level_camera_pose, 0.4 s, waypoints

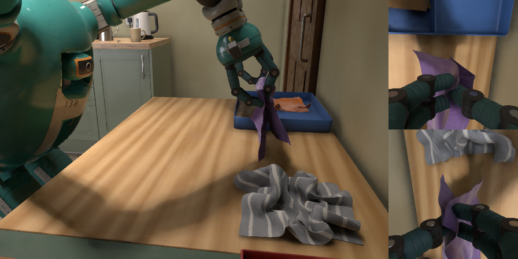R 135 157 649, 44 90 -7, -88 44 14, 0, tips 0 -7 142, 12 6 144, -12 8 145. L 173 156 864, 43 90 -7, 89 -44 -15, 0, tips 0 4 142, 12 -7 145, -12 -6 145. Base. Camera 318, 0 32 95, 100 1 0
R534539412544590493412544514000t500500500i500500500m500500500 L543539466543590493589456485000t500500500i500500500m500500500 B500500500

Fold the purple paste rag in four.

R542541411558581491420558513000t500524484i500481489m500478488 L551541466557582490580442486000t500478485i500520489m500520489
